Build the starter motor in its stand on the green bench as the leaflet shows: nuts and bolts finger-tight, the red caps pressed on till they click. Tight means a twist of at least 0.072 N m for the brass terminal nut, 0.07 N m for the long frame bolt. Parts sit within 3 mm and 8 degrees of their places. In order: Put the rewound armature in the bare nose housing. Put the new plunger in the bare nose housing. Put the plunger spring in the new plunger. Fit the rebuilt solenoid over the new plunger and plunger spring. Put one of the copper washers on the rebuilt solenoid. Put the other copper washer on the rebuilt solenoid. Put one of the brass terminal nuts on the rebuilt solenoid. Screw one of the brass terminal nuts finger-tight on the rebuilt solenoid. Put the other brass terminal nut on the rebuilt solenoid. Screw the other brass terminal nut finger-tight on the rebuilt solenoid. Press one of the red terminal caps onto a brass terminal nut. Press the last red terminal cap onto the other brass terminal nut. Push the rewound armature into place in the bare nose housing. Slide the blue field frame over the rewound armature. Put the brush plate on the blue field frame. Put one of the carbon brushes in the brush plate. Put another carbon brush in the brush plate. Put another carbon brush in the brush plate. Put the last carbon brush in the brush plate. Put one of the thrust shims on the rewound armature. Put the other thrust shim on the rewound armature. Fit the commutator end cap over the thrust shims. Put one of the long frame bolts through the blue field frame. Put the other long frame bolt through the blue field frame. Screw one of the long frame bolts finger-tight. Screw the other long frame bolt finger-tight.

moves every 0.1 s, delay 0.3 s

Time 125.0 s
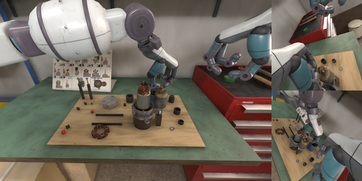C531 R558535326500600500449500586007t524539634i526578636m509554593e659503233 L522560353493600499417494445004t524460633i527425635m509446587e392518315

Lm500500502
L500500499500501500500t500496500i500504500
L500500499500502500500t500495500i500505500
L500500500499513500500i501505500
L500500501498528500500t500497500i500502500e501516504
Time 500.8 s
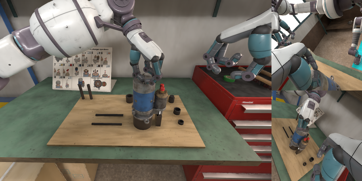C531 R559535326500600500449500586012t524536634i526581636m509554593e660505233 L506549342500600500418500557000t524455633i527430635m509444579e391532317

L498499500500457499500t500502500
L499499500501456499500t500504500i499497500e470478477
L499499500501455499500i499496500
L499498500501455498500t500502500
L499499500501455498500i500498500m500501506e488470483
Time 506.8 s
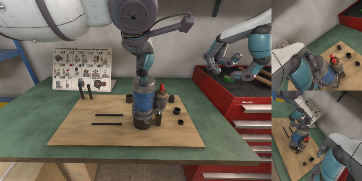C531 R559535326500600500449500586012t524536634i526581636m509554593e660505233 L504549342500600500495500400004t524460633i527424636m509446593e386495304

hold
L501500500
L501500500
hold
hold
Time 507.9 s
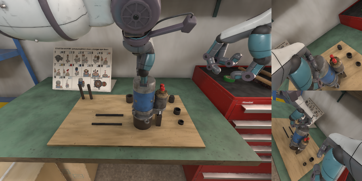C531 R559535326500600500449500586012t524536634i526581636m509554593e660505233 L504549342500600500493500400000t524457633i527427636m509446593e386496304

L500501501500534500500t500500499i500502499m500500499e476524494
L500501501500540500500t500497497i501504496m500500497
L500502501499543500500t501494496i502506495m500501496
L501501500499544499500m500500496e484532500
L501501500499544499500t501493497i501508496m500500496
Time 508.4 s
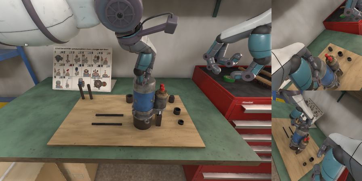C531 R559535326500600500449500586012t524536634i526581636m509554593e660505233 L505549343499600501452500412000t524455634i527431636m509446592e376506302

L502501500499544499500m500500496
L502501500499544500500m500500496e510529515
L501501500499545500500m500500496
L501501500499544500500e524524521
L501502500499544501500m500500496
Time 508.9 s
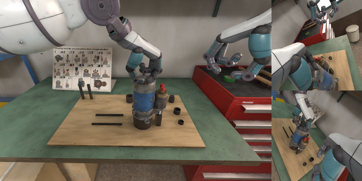C531 R559535326500600500449500586012t524536634i526581636m509554593e660505233 L505549343499600501404499471000t524455633i527431636m509446586e375520305

L501502499499544501500e535516523
L500502499499542501500
L500502500499527501500m500499498
L500501500499511501500
L499501500499502501500
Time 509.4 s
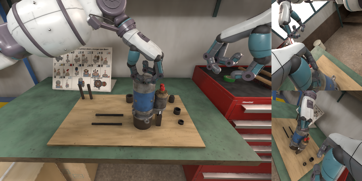C531 R559535326500600500449500586012t524536634i526581636m509554593e660505233 L506549342500600501411500546000t523455633i527431636m509446580e389531316

hold
Lt501495498i501505498m500499500
L499501500500498501500t500498499i500502499m500499500
L499501500500493501500t500501500i500499500m500501500
L499501500500481500500m500501500e482492490
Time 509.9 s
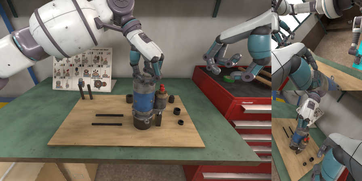C531 R559535326500600500449500586012t524536634i526581636m509554593e660505233 L506549342500600500420500560000t524455633i527431635m509445579e392532317

L499501500500469500500t500502500i500499500
L498499500500461499500t500502500i500498500
L499499499500458499500t500504500i499496500e467481477
L499499500501456499500i499495500
L499499499501456499500m500501506
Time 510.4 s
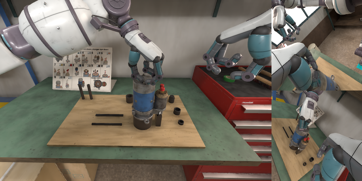C531 R559535326500600500449500586012t524536634i526581636m509554593e660505233 L506550342499600500406499533000t523456633i527430635m509445579e383528312

L499499499501456498500m500502509e482473480
L499499499501456498500t501500500m500501509
L499499499501455499500m500499508
L499498499501455499500e507467493
L500498499501456500500
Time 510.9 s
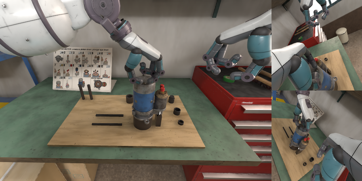C531 R559535326500600500449500586012t524536634i526581636m509554593e660505233 L505550343499600499409499459003t523460633i526424635m509447586e373514302

L500499499501456500500m499500502e522466502
L500500499501456500500
L500500499501458501500e534467507
L500500500501472501500
hold
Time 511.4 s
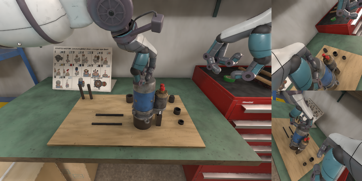C531 R559535326500600500449500586012t524536634i526581636m509554593e660505233 L504549342500600499464499407004t524460633i526424635m509446593e380499302

hold
hold
hold
hold
L501500500500501500500t500497500i501504500
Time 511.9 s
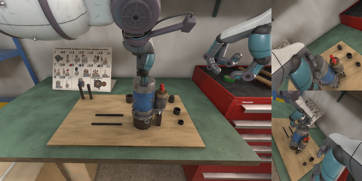C531 R559535326500600500449500586012t524536634i526581636m509554593e660505233 L504549342500600500495500400004t524460633i526424635m508446593e387494303

L500500500500503500500t500495500i501505500
L499500500500506500500i501505500
L499500500500511500500t500496500i500505500
L500500500500518500500t500497500i500505500
L501500501500526500500t500502500i500505500
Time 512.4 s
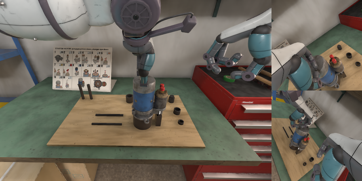C531 R559535326500600500449500586012t524536634i526581636m509554593e660505233 L504549342500600500493500400000t524456633i527428636m508446593e386494303

L501501501500534500500t500499499i500503498m500500499e475523494
L501501500500540500500t501496497i501504496m501500496
L500501500500543500500t501493497i501506496
L500501500499544499500t501494497m500500496e485533501
L501501500499544499500t501494497m500500496
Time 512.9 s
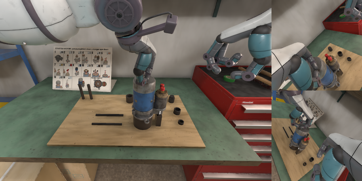C531 R559535326500600500449500586012t524536634i526581636m509554593e660505233 L505549343499600500452500412000t524456633i527431636m508446592e376504301

L501501500499544499500m500500496
L501501500499544500500m500500496e511529516
L502501500499544500500m500500496
L502501500499544500500e525525521
L501502500499544500500t501493497m500500496
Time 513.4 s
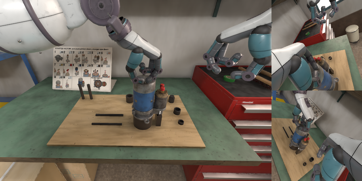C531 R559535326500600500449500586012t524536634i526581636m509554593e660505233 L505549342499600501404500471000t524455633i527431636m509446586e374519305

L501502499499544501500e534517523
L500502500499542502500
L500502500499528501500m500498498
hold
hold
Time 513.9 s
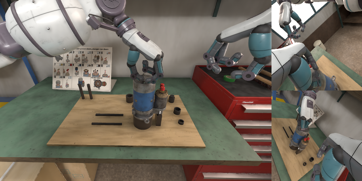C531 R559534326500600500449500586012t524536634i526581636m509554593e660505233 L506549342501600501411500546000t524455633i527431636m509446580e389529315

hold
L500501500500497501500t501495498i501505498
L500501500500493501500t500498499i500502499e493496496
L499501500500482501500t500501500i500499500
L499501500500470500500e473489484
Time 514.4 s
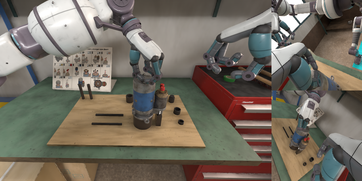C531 R559535326500600500449500586012t524536634i526581636m509554593e660505233 L506549342501600500420500560000t524455633i527431636m509444578e391530317

L499501500500461500500t500502500i500499500
L498499500500457499500t500502500i500498500e466481476
L499499500501456499500t500504500i499496500
L499498500501456498500i499495500e475474477
L499499499501456498500t500502500m500501502
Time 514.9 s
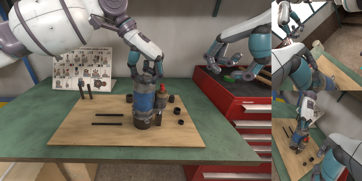C531 R559535326500600500449500586012t524536634i526581636m509554593e660505233 L506549342498600500402498519000t524456633i527430636m509444578e380524309

L499499499501456499500m500501507e489469483
L499500499501456499500m500502509
L500499499501455499500m500501509e507465492
L499499499501455500500m500500507
L499498499501456500500
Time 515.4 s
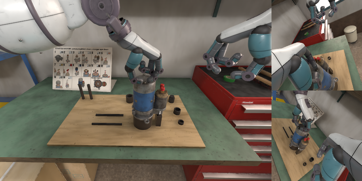C531 R559535326500600500449500586012t524536634i526581636m509554593e660505233 L505549343499600499416499445004t524460633i526425636m509445583e373510301

L500499499501456500500m500500503
L500500499501458501500e534483515
L501499500501472501500
L501500500
hold
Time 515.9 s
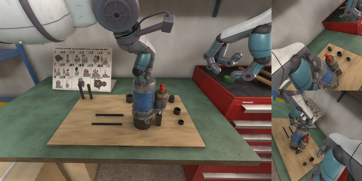C531 R559535326500600500449500586012t524536634i526581636m509554593e660505233 L504549342501600499479499402004t524460633i526424636m509446592e384497303

hold
hold
hold
L500500501500501500500t500496500i500504500
L500500501500503500500t501495500i501505500
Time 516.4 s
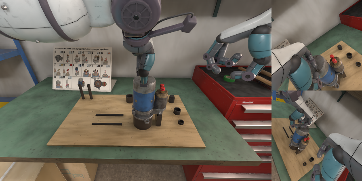C531 R559535326500600500449500586012t524536634i526581636m509554593e660505233 L504549342500600500495500400004t524460633i526424636m509446593e387496304

L499500500500506500500t500495500i501506500
L500500500500511500500t500496500i501506500
L500500500500518500500t500502500i501505500
L501500501500526500500t500501499i500501499
L500501501500534500500t501498498i501503497m500500498e475523493
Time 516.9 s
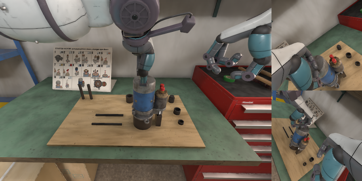C531 R559535326500600500449500586012t524536634i526581636m509554593e660505233 L504549342500600500489500401000t524455633i527430636m509446593e385498304

L500501500500540500500t501494497i501505496m500501496
L500500500500543500500i501506496
L501501500499544499500t501493497i501507496m500500496
L501501500499544499500i501508496m500500496e493529504
L501501500499544499500m500500496
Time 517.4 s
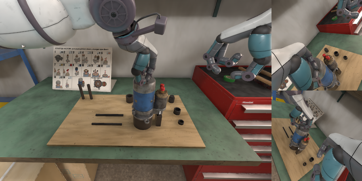C531 R559535326500600500449500586012t524536634i526581636m509554593e660505233 L505549343499600500439499421000t524455633i528430636m509447590e375509302

L502501500499544500500m500500496
L502501500499544500500t500494497m500500496
L501502499499544500500e524525521
L501502499499545501500m500499497
L501502499499545501500e535517523
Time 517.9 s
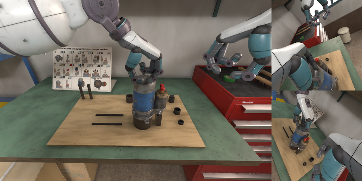C531 R559535326500600500449500586012t524536634i526581636m509554593e660505233 L505549343499600501401499486000t525455633i527430636m509447584e377524307

L500502500499542501500
L500502500499527501500m500498498
hold
hold
hold
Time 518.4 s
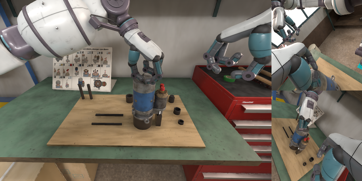C531 R559535326500600500449500586012t524536634i526581636m509554593e660505233 L506549342501600501418500557000t524455633i527431636m509445580e391532317

L499501500499498501500t501497499i501504499
L500501500499494501500t501500500i500501500e493496496
L499501501500482500500t500501500i500499500
L499501500500469500500t500501500
L498500500500460500500t500502500i500498500e465488479
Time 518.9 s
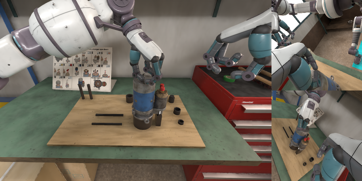C531 R559535326500600500449500586012t524536634i526581636m509554593e660505233 L506549342500600500419500559000t523455633i527431636m509444578e391531317

L499500500501457499500t500502500i500498500
L499499500501456499500t500504500i499494500m500501503e469476476
L499499499501456498500t500502500
L499498499501456498500m500501507
L499499499501456499500m500500507e491470485
